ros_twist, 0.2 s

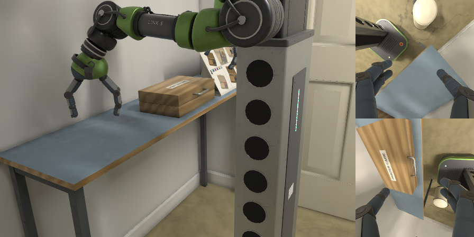R 245 -405 217, 41 27 -87, -91 0 -42, 105, tips 0 -62 146, 12 60 147, -12 61 147. L 268 273 188, 1 0 -100, 76 65 0, 92, tips 0 55 145, 12 -54 147, -12 -54 147. Base. Camera -374 834 443, 53 -78 -33, -83 -55 -4

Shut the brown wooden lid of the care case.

right_twist: {linear: {x: 0.000, y: -0.006, z: 0.028}, angular: {x: 0.01, y: 0.09, z: 0.00}}
right_gripper: {position: 0.105}
right_thumb: {thumb_x: 0.000, thumb_y: 0.000, thumb_z: 0.000}
right_index: {index_x: 0.000, index_y: 0.000, index_z: 0.000}
right_middle: {middle_x: 0.000, middle_y: 0.000, middle_z: 0.000}
left_twist: {linear: {x: 0.001, y: 0.000, z: 0.010}, angular: {x: 0.00, y: 0.00, z: 0.00}}
left_gripper: {position: 0.092}
left_thumb: {thumb_x: 0.000, thumb_y: 0.000, thumb_z: 0.000}
left_index: {index_x: 0.000, index_y: 0.000, index_z: 0.000}
left_middle: {middle_x: 0.000, middle_y: 0.000, middle_z: 0.000}
cmd_vel: {linear: {x: 0.000, y: 0.000}, angular: {z: 0.00}}
